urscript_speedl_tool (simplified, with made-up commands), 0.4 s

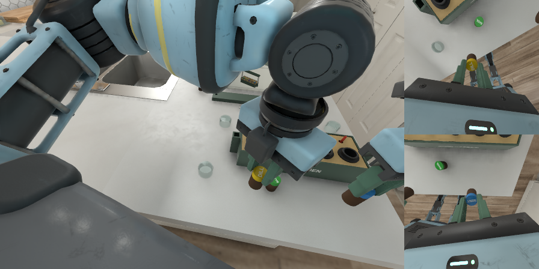R 272 266 129, -1 100 1, 100 1 7, 24. L 103 266 160, 1 100 0, 56 0 -83, 24. Base. Head 26 47. Camera 1342, 0 73 68, 100 0 0

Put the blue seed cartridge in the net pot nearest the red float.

right: speedl(in_tool([0.000, 0.000, 0.000, 0.00, 0.00, 0.00]), a=5)
right: rq_move(255)
left: speedl(in_tool([0.000, 0.000, 0.000, 0.00, 0.00, 0.00]), a=5)
left: rq_move(255)
set_base([0.085, -0.015, 0.000])
set_head([0.00, 0.00])
